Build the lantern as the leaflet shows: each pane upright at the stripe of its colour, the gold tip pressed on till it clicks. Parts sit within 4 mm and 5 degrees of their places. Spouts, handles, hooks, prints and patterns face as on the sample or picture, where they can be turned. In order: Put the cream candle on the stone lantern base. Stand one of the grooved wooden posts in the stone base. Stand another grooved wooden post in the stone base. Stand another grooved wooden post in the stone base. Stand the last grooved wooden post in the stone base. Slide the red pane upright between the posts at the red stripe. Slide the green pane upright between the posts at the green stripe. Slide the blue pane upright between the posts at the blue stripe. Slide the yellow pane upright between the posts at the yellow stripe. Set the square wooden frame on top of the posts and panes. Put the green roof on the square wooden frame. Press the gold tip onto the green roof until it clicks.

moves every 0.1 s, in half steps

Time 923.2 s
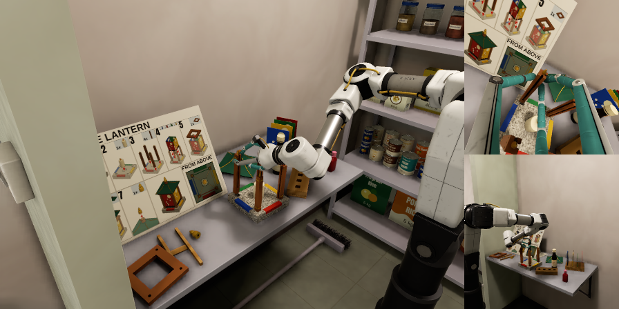C531 R511650506443547567577502564014t500479699i507505698m490505698e612581517

R506506503500492496500
R506506503500492496500
R504504500
R502500496500498498500
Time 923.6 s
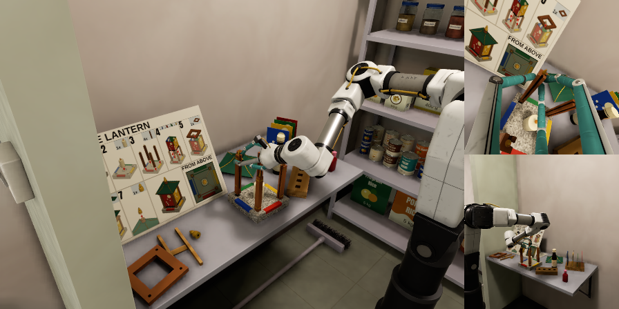C531 R512652507441548565574500567014t500479699i507505698m490505698e614581518

hold
hold
hold
R498502498500498500500
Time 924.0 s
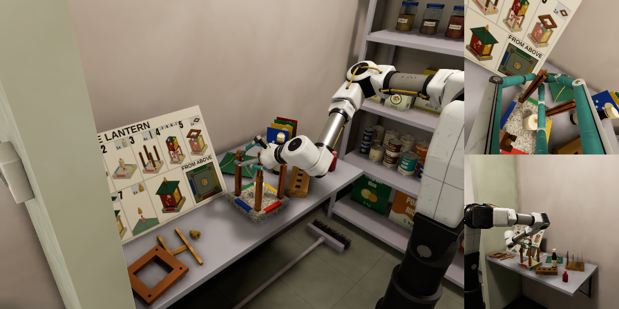C531 R512652507441549564574500567014t500479699i507505698m490505698e614580518

R498504498
R498508498
R500506496
R500506496
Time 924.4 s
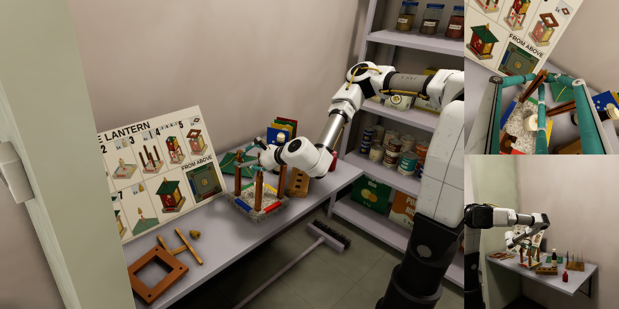C531 R512653507441549564573500568014t500479699i507505698m490505698e614581518

R500506496
R500506498
R500506498
R500506496
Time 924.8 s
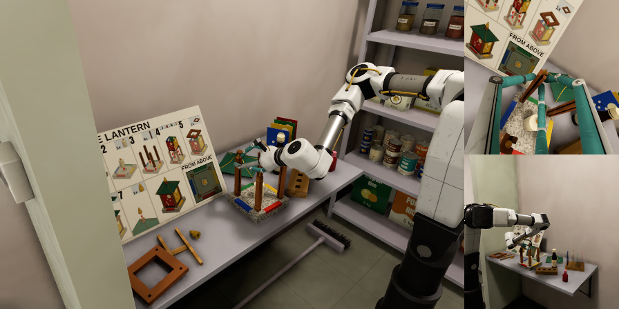C531 R512654507440549564573500568014t500479699i507505698m490505698e614582518

R500508496
R500512496
R500514498
R502518496
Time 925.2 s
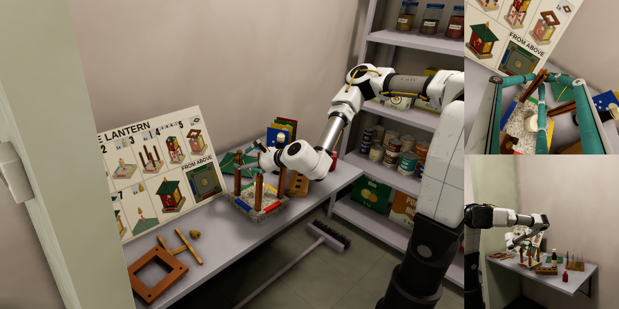C531 R512655507440548564573500568014t500479699i508505699m491505697e614582518

R500496496
R500494496
Ri496492498m497495500
hold
